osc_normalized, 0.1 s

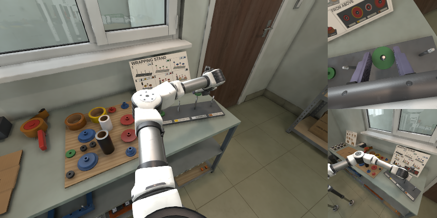R 982 -43 158, 59 24 -77, 39 -92 2, 43. Base. Camera 252 17 658, 72 15 -67, 20 -98 0

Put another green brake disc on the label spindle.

[0.000, -0.001, -0.041, 0.000, 0.000, 0.000, 0.30, 0.000, 0.000, 0.000]
